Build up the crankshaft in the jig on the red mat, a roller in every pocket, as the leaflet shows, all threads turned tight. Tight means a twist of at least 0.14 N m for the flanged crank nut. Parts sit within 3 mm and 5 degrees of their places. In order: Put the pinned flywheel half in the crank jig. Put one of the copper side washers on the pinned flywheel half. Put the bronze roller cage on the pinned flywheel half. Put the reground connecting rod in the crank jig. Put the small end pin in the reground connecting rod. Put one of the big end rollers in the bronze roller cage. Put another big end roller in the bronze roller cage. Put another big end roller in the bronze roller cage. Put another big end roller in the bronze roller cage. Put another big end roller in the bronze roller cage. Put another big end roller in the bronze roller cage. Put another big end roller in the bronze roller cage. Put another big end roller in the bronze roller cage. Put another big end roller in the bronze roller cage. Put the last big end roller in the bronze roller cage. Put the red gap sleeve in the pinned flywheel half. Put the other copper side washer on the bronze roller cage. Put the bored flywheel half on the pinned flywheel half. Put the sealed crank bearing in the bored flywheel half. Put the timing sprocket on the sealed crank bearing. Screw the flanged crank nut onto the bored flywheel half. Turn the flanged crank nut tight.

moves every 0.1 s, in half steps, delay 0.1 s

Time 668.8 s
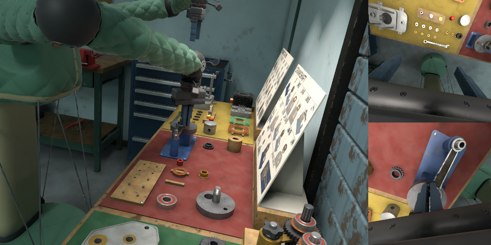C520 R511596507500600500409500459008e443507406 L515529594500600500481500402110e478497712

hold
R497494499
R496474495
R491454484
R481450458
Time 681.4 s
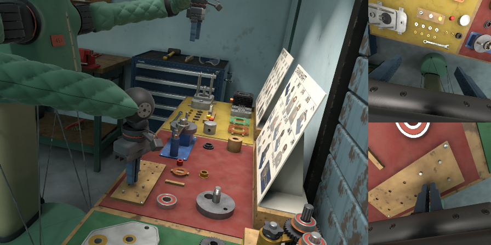C520 R477611433499600500450500414005e372520372 L515529593500600500481500402110e478497712

R526432558e558474509
R540442581e589466517
R549450597
R550462605
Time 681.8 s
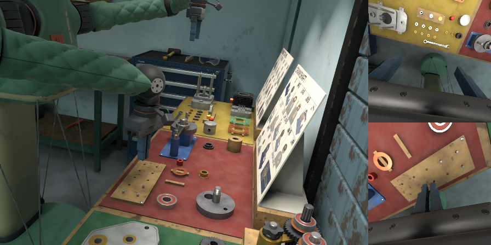C520 R483599446500600500450500414005e380515374 L515529593500600500481500402110e478497712

R551464609e619474537
R551468609e620470544
R551468607
R551468607
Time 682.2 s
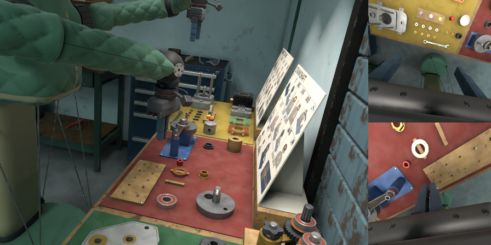C520 R495591471499600500450500414005e408508384 L515529593500600500481500402110e478498712

R551470607e613480559
R551472607e611478565
R548472601e600480565
R543476593
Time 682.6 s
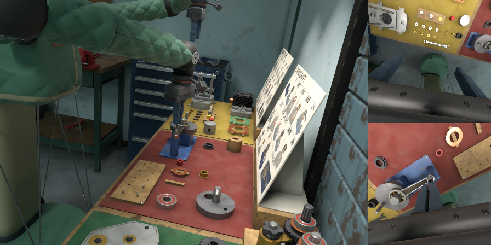C520 R505586490499600500450499414005e424504393 L515529593500600500481500402110e478497712

R538482582
R531488565
R523496551
R516502534
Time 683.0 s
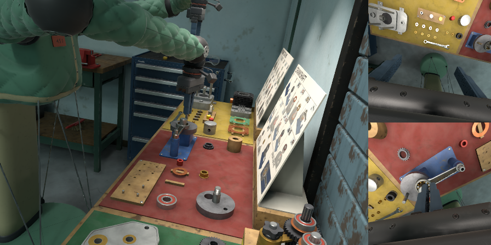C520 R513584507499600500450499414005e442502406 L515530594500600500481500402110e478497712

R508506518
R501504508
hold
hold
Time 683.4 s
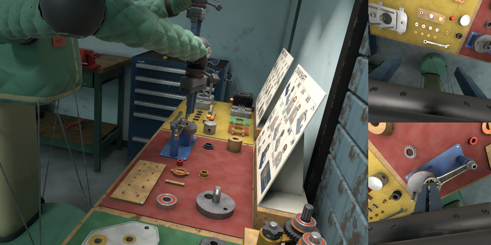C520 R514585510500600500450500414005e444502408 L515529594500600500481500402110e478497712

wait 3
R496498495
hold
R496498495
Re507500506
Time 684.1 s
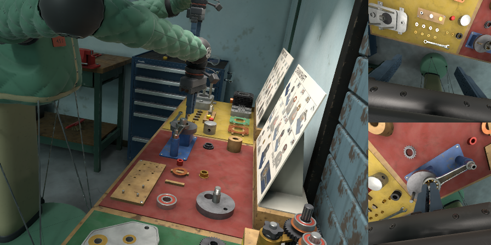C520 R514585510500600500450500414005e444503408 L515530594500600500481500402110e478498712

hold
R497500499
R499516498
R498534496
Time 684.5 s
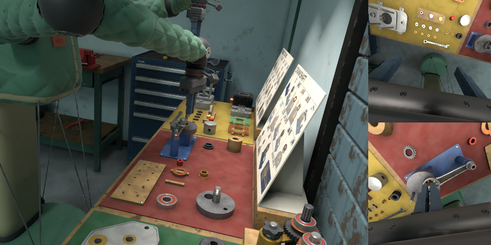C520 R514585509500600500450500414005e444502408 L515529594500600500481500402110e478498712

R498540496
R497536497
R497522499
R496514500
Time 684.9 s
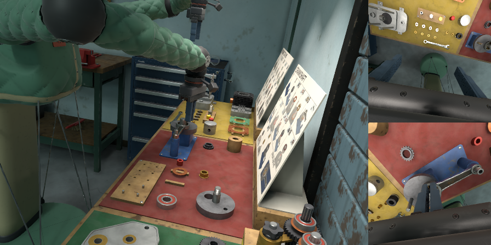C520 R514593509499600500450500414005e445506408 L515530594500600500481500402110e478498712

R497508499
R497506499
R497504499
hold
